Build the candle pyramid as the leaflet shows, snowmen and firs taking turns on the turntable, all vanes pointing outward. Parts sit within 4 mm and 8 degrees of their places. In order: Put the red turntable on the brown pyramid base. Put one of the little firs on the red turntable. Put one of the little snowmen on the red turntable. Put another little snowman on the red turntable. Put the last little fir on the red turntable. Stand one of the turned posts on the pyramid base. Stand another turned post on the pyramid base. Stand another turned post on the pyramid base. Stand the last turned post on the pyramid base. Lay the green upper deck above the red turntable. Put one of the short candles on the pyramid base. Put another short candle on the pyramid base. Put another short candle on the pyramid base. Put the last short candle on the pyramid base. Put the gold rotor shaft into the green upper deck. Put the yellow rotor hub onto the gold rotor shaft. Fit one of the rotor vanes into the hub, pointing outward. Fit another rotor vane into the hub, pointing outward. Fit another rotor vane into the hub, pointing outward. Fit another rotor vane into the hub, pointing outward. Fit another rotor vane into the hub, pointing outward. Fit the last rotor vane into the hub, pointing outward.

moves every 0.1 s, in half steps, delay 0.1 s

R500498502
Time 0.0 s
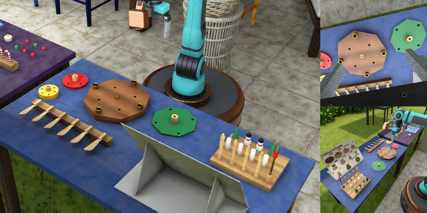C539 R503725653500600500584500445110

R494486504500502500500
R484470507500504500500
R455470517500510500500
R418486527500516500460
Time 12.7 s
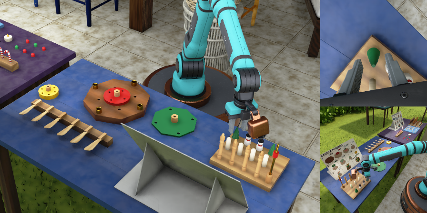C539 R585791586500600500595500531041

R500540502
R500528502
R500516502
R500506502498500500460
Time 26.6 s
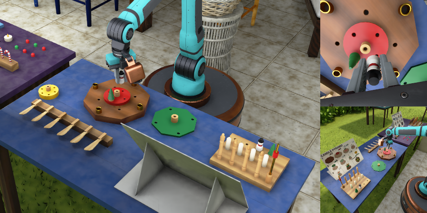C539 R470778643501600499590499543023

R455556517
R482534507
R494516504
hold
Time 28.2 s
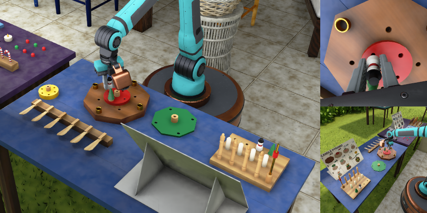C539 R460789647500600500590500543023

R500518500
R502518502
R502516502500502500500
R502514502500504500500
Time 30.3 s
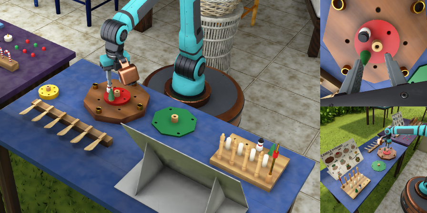C539 R469775637500600500590500544039

R646468426500492500500
R652482430500492500500
R654490431500492498500
R656496431500492498500
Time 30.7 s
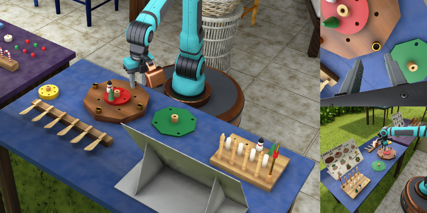C539 R497770623499600501587500549039

R656500431498492498500
R656502431498492498500
R656504431498492498500
R654504431500492498500
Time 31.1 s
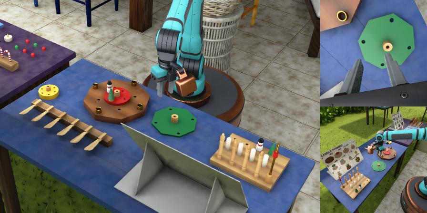C539 R523770611500600501585500553039

R654504431500492500500
R652502428498492500500
R654502429498492498500
R652502428498492498500
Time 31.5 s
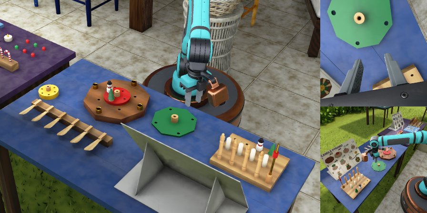C539 R546771600499600501582501557039

R652502428500492498500
R652502430500492498500
R654502431498492498500
R654508431498494498500
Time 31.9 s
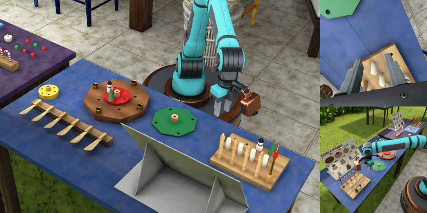C539 R572771588499600501580500561039

R652516430498494498500
R640534436500494498500
R621550445500494500500
R586558461500494500500
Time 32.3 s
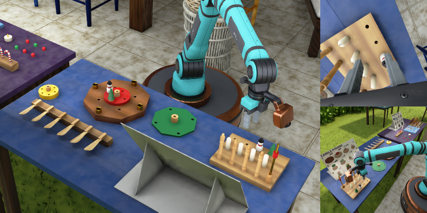C539 R597775576500600501577500564039

R553554477
R525534491498498498500
hold
hold
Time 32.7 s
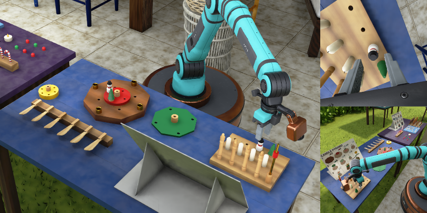C539 R606784572500600500576500565039

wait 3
R498496502
R496496504
hold
hold
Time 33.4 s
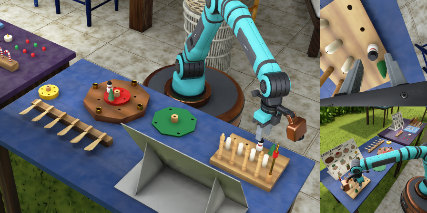C539 R606784572500600500576500565039

hold
hold
R500512502
R500528502
R500546502
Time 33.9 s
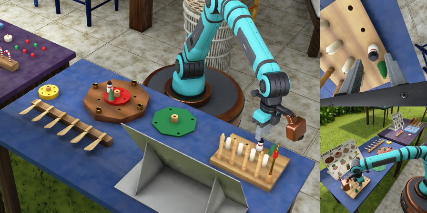C539 R606785572500600500576500565039

R500554502
R500554502
R500550504
R500538502
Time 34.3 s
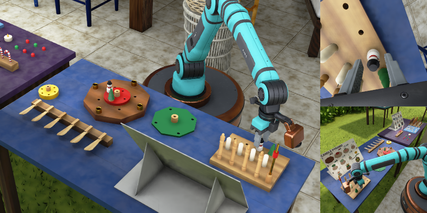C539 R606793572500600500576500565039

R500526504
R500514502
R500504502500500500461
hold
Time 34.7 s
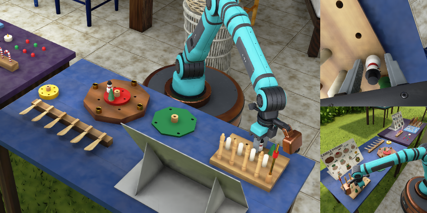C539 R606799572500600500576500565039

hold
hold
hold
hold
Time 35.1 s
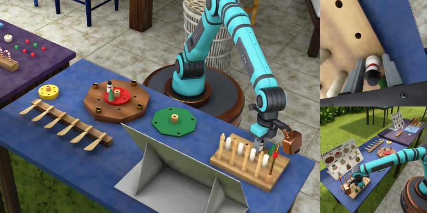C539 R606799572500600500576500565024

R498492504
R498476504
R494454506
R473430515
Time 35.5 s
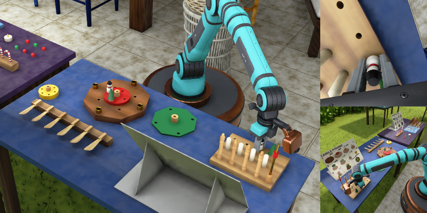C539 R606798572500600501576500565023

R446416529
R409422547
R382440561
R364460570
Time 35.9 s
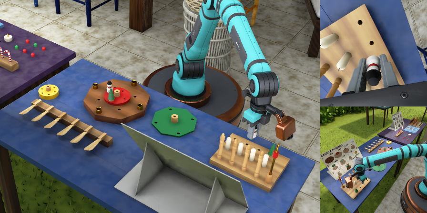C539 R596785577500600500576500565023

R358474574
R355484576
R354488576
R354492576
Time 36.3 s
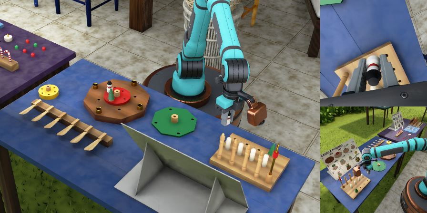C539 R572781589501600500576499565023

R354492576
R354492576
R354492576
R352492576
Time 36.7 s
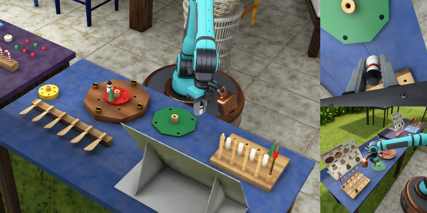C539 R547780601501600500576499565023

R352492576
R352490576
R354490574
R354492574
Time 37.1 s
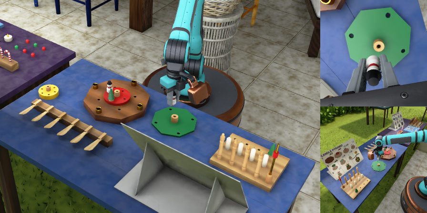C539 R521779614501600500576499565023

R352492574
R352498576
R354506574
R366526571
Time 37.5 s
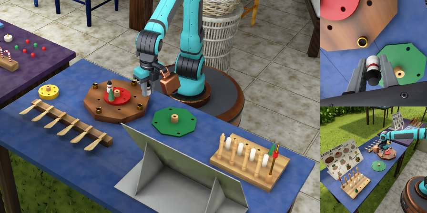C539 R496779626501600500576499565023

R382542559
R415552543
R448548527
R477532513
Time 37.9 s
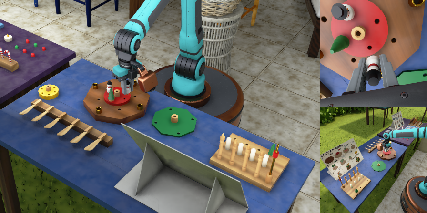C539 R478786636501600500576499565023

R492516506
hold
hold
hold
hold
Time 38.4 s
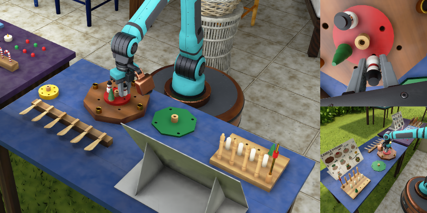C539 R476789636500600500576500565023

hold
R502498500
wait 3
R502504502
R502510502
R502516502
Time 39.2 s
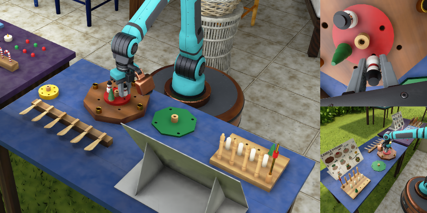C539 R476790636500600500576500565023

R502518502500502500500
R500518502500504500500
R500516500500506500500
R500510500
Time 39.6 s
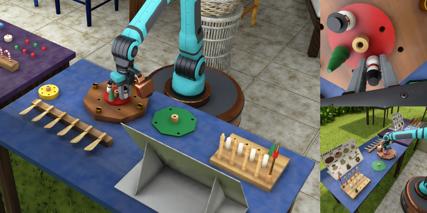C539 R476793636500600501577500564023

hold
hold
hold
R500498502500500500512
hold
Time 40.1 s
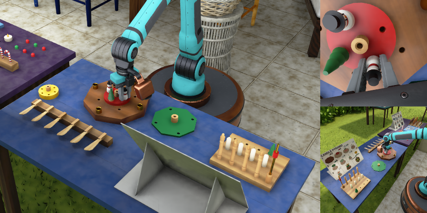C539 R476794636500600501578500563023

hold
hold
R502484500
R506464496
R523440483500502500500
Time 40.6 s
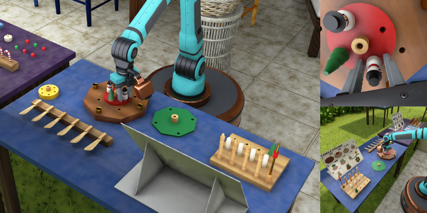C539 R476794636500600501578500563035

R550426463500504500500
R583428443500506500506
R612442432500508500500
R630460429500510500500
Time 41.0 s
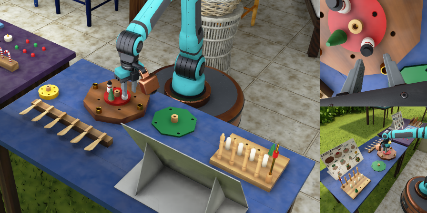C539 R483783631500600501579500561035

R640472432498512500500
R644482434498512500500
R646486438498512498500
R648488438500512498500
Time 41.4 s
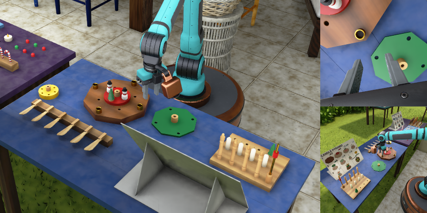C539 R506777619499600501583500556041

R648490440500510498500
R648490440498510498500
R648490440498510498500
R647490442498512498500
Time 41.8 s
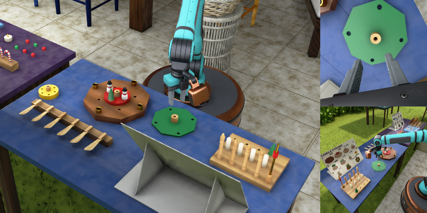C539 R531776608499600501586500551041

R649490442498512498500
R647490442500512500500
R648490440500512500500
R648490438500512498500
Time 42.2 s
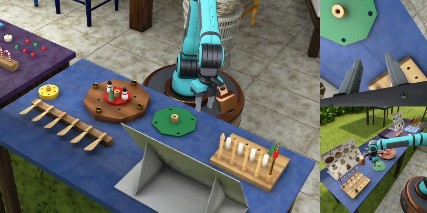C539 R559774596499600501590500544041

R646490436498512498500
R644490436498514498500
R644490432498514498500
R642494430498516498500
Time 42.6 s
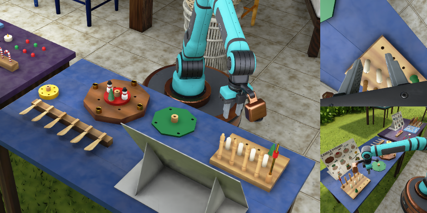C539 R584773585499600500593500537041

R640500426500518498500
R629514423500520500500
R610534424500522500500
R582548436498520500500
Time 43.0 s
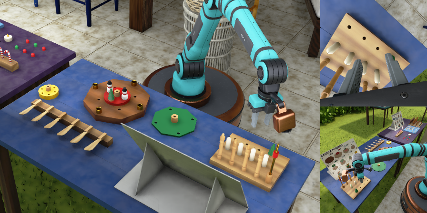C539 R608774572499600501596500527041

R549552457498514498500
R523538477498508498500
R506522492
hold
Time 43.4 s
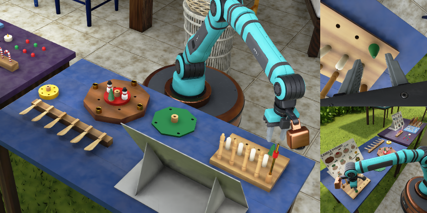C539 R616782565500600500598500519041

hold
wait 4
R498494504
hold
hold
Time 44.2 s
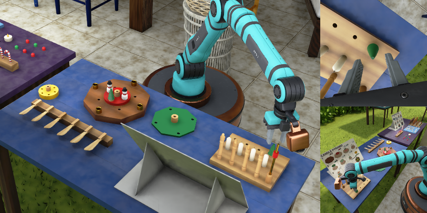C539 R617783565500600500598500518041

hold
hold
R500512502
R500528502
R498548502
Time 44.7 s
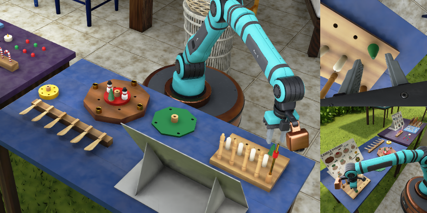C539 R616783565500600500598500518041

R498556502
R498558502
R500552502
R500540502
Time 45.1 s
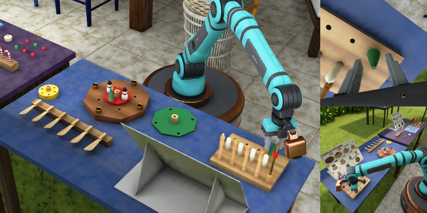C539 R616794565500600500598500518041

R500528502
R500514502
R500506502500500500460
hold
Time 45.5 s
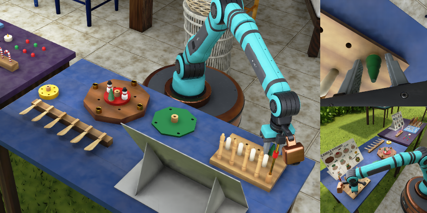C539 R616799564500600500598500518041

hold
hold
R500494502
R500474504
R496452508
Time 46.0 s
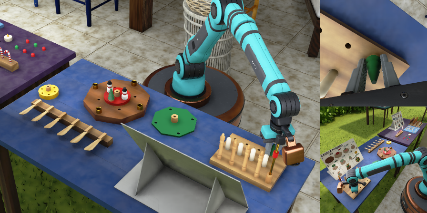C539 R616799564500600500598500518025

R478426529500502500500
R455414554500504500500
R423418580500508500500
R397436594500512500500
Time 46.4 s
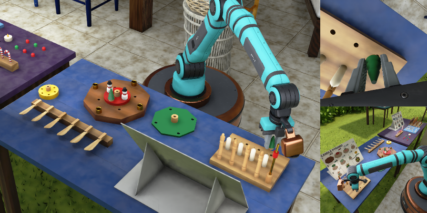C539 R612788570500600500599500517025

R374458599500514500500
R362474596500518500500
R357484592500518502500
R355490590500520502500
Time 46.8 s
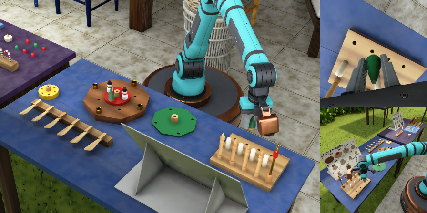C539 R591781586501600500600499508025

R353494588500520502500
R351496588500520502500
R351496586500520502500
R349496586502520502500
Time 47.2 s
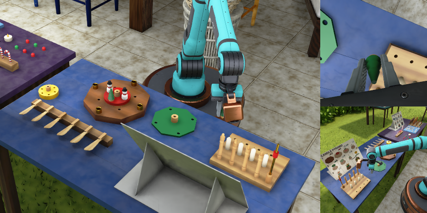C539 R566780600500600500600500496025

R349494584500520502500
R349492584500520502500
R349490584500520502500
R349488584502520502500
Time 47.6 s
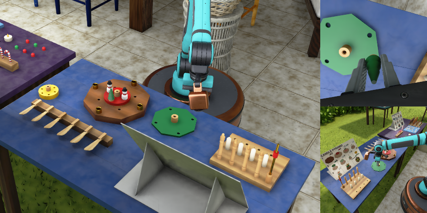C539 R540780614500600499599500484025

R349488584502520500500
R349488584502520500500
R349488584500520502500
R349490582500520502500
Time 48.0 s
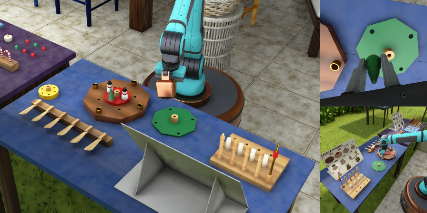C539 R518778626501600500597499474025

R349498582500520502500
R351508580500520502500
R359530576502520502500
R376548567502516502500
